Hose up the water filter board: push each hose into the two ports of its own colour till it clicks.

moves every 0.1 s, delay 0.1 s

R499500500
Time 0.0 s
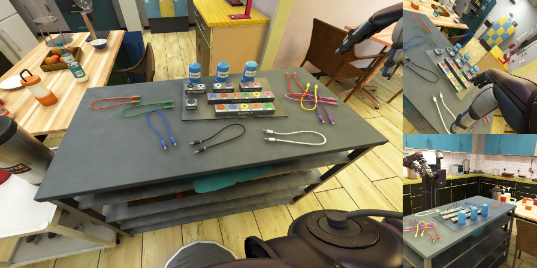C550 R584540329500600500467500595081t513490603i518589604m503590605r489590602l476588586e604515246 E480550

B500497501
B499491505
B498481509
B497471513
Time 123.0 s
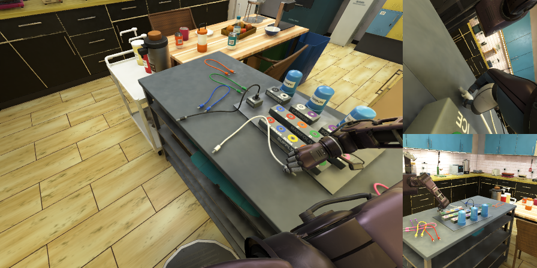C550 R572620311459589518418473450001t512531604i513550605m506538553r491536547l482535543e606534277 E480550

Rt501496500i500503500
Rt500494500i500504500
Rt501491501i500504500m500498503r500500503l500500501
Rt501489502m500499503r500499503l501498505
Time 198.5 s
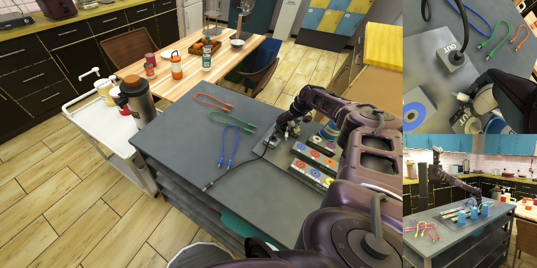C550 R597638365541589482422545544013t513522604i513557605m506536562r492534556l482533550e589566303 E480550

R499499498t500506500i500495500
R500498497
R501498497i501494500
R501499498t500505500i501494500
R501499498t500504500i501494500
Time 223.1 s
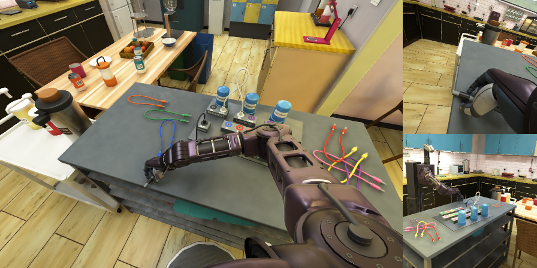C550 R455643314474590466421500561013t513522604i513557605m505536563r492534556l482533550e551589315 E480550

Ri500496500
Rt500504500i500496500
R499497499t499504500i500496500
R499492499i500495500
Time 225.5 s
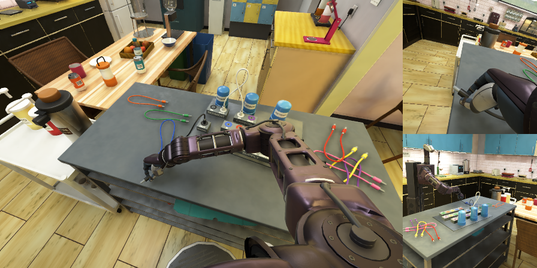C550 R455638314474590466421500561001t517530604i513549605m505537553r492535547l482535543e552587316 E480550

Rt500525488i505475487
Rt500526488i505474487
hold
R501493500501499500500
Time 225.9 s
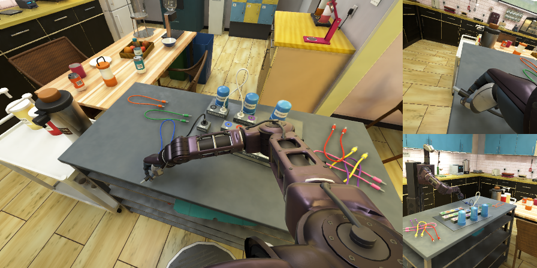C550 R455638314474590466421500561000t516532604i513549605m505537553r492536547l481535543e552587316 E480550

R504483502501498499500t500520491i504478489
R508474505505496496500t499512495i503485494
R510469507510494493500t498509497i502487496
R516466510513494491500i501487495e506464511
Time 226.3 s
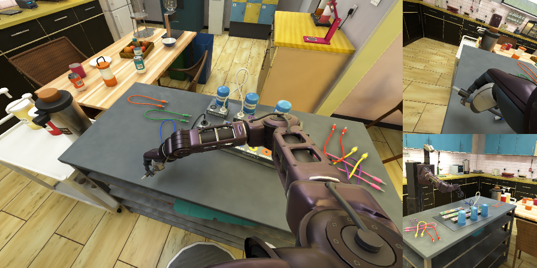C550 R458630316479593470418500558000t515531604i515549605m505537553r492536547l481535543e553582318 E480550

R524466515514495491500t500512496i501486495e514465507
R532468519513496493500t502515495i502485494e524468501
R537472522512497494500t502518493i503484493
R539475523511498495500t502519492i502482492
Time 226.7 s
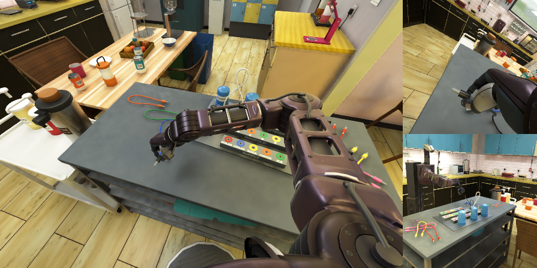C550 R470617324491599488415499552000t514531604i514548605m505537553r492536547l481535543e560568320 E480550

R539478522510499495500t503521491i503480490
R539480523510499495500t503522490i502478489
R539482525510499496500t504522490
R539483528509499496500i504478489
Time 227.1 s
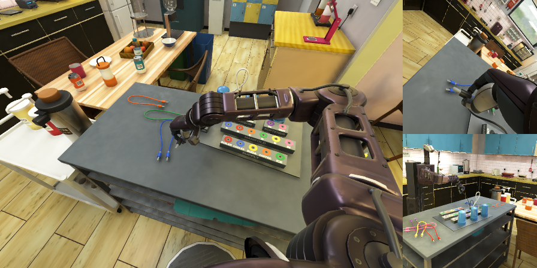C550 R487608334498600503414497550000t513532604i514547605m505537553r492536547l481535543e573560316 E480550

R537485531510500496500t504523490
R534487534510500496500t504523489i504477488e519489487
R531489537511500495500t503524488i505476487
R528490541511500495500
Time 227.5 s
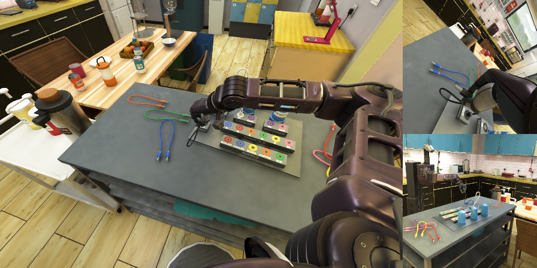C550 R503602348504599517413495549000t515532604i514547605m505537553r492536547l481535543e584555309 E480550

R525493543511501495500
R522496545511501495500
R519497546512500495500
R516499547513499495500
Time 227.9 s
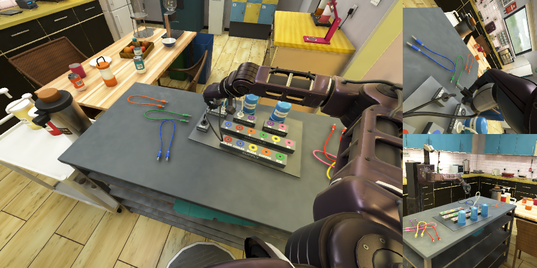C550 R514599368511594532413494549000t515534603i514547604m505537553r492536547l481535543e586554307 E480550

R513500548514499494500
R508503549515499494500
R502506548516498493500e479505514
R496510543516497492500e476505515
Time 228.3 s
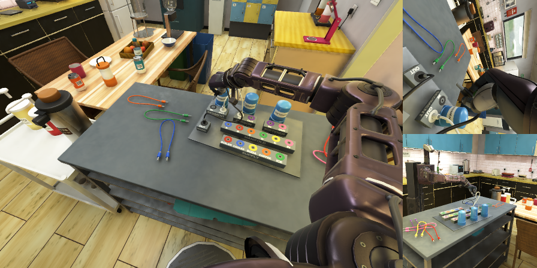C550 R520599389518585550411492546000t515534603i514546604m505537553r492536547l481535543e582555311 E480550

R492514537516495491500e475511514
R492519528516493492500e480517510
R495524519515490492500t500520490i504480489
R498528510513488493500
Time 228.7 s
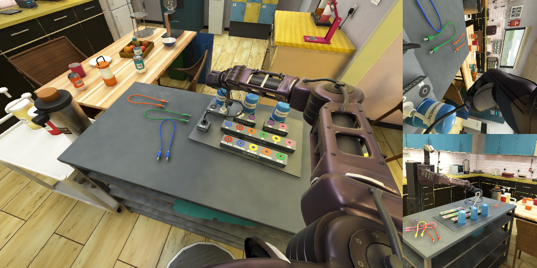C550 R519605404522569568407494536000t516537602i514543603m505538553r492536547l481535543e572559316 E480550

R499529504511487493500
R500530502508488494500t500513495i503486494
R499529501503491497500
R499523500500494499500
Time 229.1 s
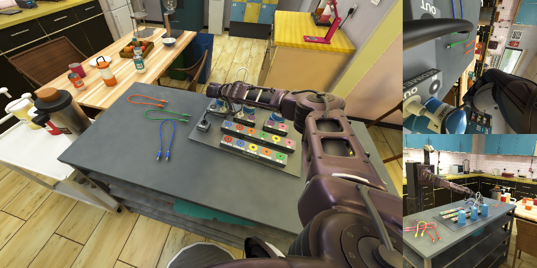C550 R518618407515558580402499519000t515537602i514544604m505538553r492536547l481535543e569566317 E480550

R499515500t500514494i503485493
R500509499
hold
R499500499i503484493
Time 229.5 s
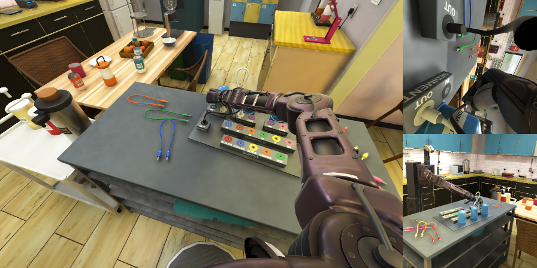C550 R518624408512558580401500515000t515537603i514544604m505538553r492536547l481535543e565567318 E480550

hold
hold
R497494497t500515493i503484492
R492487495
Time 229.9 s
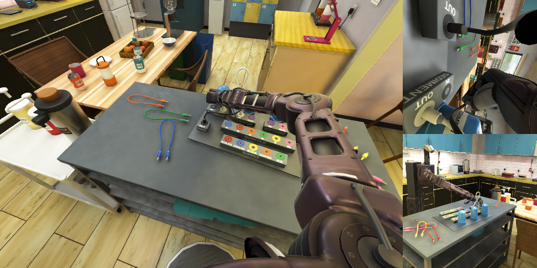C550 R518624408512558580401500515000t515536603i514544605m505538553r492536547l481535543e565568318 E480550

R485481494i503483492
R477479493t500516493
R471482493t500517492i503482491
R467487494
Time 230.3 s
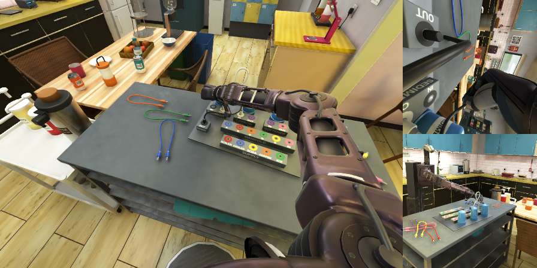C550 R509616406512558580401500515000t515536603i514543605m505538553r492536547l481535543e565566318 E480550

R464491495t501518492i504481490
R464495496t501518491
R468497497t501519491i504480489
R474498498501500500500
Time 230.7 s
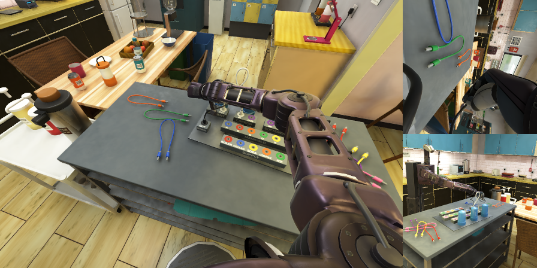C550 R496614405512558580401500515000t514536603i514543605m505538553r492536547l481535543e559568320 E480550

R483499498t501520490i504479489
R492499498
hold
Ri504479488
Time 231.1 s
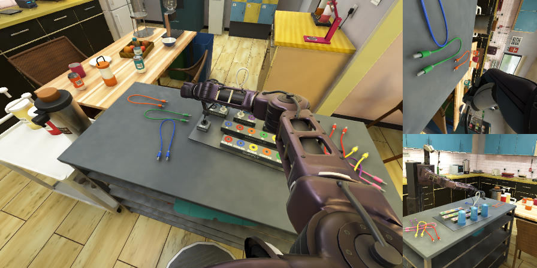C550 R491614404513558581401500516000t514537603i514543605m505538553r492536547l481535543e554570321 E480550

Rt501521490
hold
Ri504478488
Rt501522489
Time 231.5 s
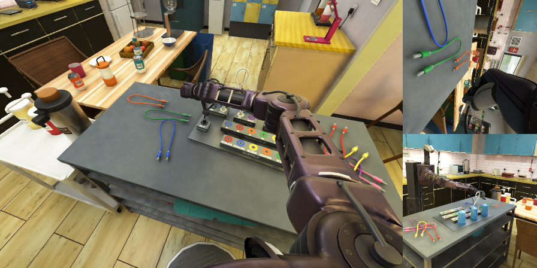C550 R491614404512558581401500516000t514536603i514543604m505538553r492536547l481535543e554570321 E480550

R499500495t502522489
R497502486
R494504476
R493507467
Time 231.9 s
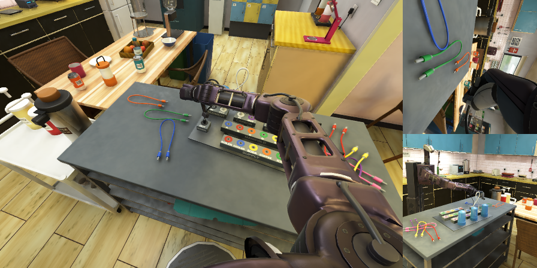C550 R490614401512558581401500516000t514537603i514543605m505538553r492536547l481535543e555571321 E480550

R492511463
R492515462t502523488i505476486
R492518464
R493522465
